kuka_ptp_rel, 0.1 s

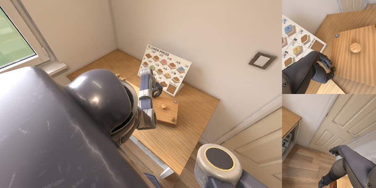R joints -46 68 81 127 -41 -98 -67, 421 -256 1134, 0 0 -100, 100 0 0, 96, tips 15 -12 123, 21 106 124, 4 106 125, -13 107 122, -28 104 102. L joints 27 35 33 59 5 -79 -66, 467 494 887, -20 3 -98, -97 17 20, 15, tips 16 -31 125, 24 -61 126, 6 -61 125, -10 -41 66, -22 -39 60. Torso joints 730. Base. Head 58 50. Camera 75 67 1587, 34 54 -77, 85 -53 0

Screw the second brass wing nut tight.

L: PTP_REL {A1 2.44, A2 2.82, A3 -2.61, A4 -4.99, A5 1.00, A6 -3.28, A7 -10.35}
L: GRIP(0.0)
